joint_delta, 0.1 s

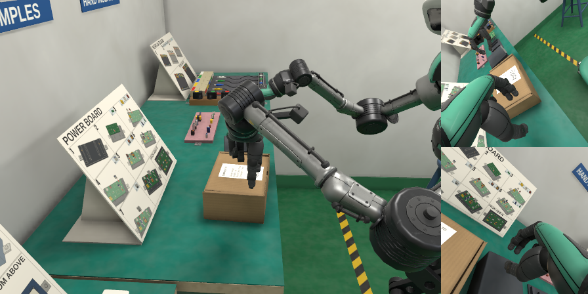R joints 58 17 -37 100 18 -78 29, 641 -46 155, 32 6 -94, 92 22 33, 20, tips 15 29 124, 24 64 126, 6 64 125, -10 40 66, -21 39 60. L joints 68 59 -38 93 102 -91 -46, 510 262 167, -1 1 -100, -24 97 1, 55, tips 15 -12 125, 24 -82 125, 6 -81 126, -10 -40 66, -21 -39 60. Torso joints 206. Base. Camera 292 969 571, 35 -84 -42, -93 -37 -3

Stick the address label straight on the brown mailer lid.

done
